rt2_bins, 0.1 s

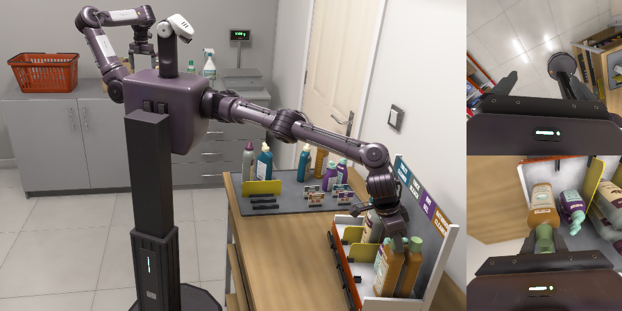R -184 -869 256, 13 -38 -92, 94 33 -1, 33. L 414 357 477, 0 0 -100, 0 -100 0, 110. Base. Camera -1162 -723 959, 83 31 -45, 37 -93 3

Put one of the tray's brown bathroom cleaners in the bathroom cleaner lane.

0 128 128 128 128 128 128 143 128 128 128 128 128 128 0 128 128 128
